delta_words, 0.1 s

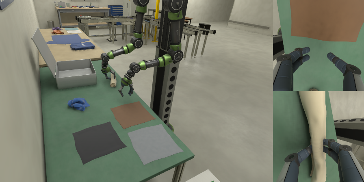R -209 786 1562, 56 82 10, 81 -57 14, 8, tips 0 -12 144, 12 14 146, -12 14 146. L -53 734 1180, 0 100 0, -88 0 -47, 46, tips 0 32 145, 12 -31 147, -12 -31 146. Base. Camera 817, 2 51 86, 100 -4 0

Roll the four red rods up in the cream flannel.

R left 1 down 3 close 8t500509496i500491496m500492497 L right 0 open 1t500500499i500499500m500500500
